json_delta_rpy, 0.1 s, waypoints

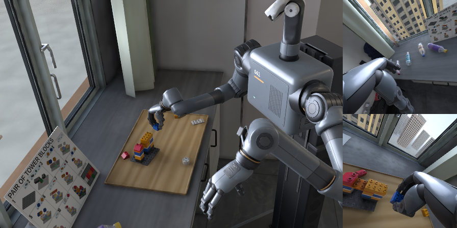R 408 -459 132, 1 0 -100, 37 -93 0, 25, tips 16 25 123, 25 67 125, 6 67 125, -13 41 59. L 511 326 424, 0 0 -100, -100 0 0, 96, tips 17 13 122, 29 -106 123, 6 -107 125, -18 -107 121. Base. Camera 899 954 1240, -31 -76 -58, -91 42 -7

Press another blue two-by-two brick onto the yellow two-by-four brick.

{"right": {"position": {"x": 29.4, "y": 10.1, "z": 20.2}, "rotation": {"roll": -0.4, "pitch": -0.2, "yaw": 8.9}, "grip": 0.11, "thumb": {"thumb_x": 4.2, "thumb_y": 33.8, "thumb_z": -13.1}, "index": {"index_x": -1.0, "index_y": -17.2, "index_z": -5.8}, "middle": {"middle_x": 0.0, "middle_y": -17.8, "middle_z": -7.2}, "ring": {"ring_x": 0.1, "ring_y": 0.4, "ring_z": -0.9}}, "left": {"position": {"x": 0.0, "y": -0.8, "z": -0.6}}}
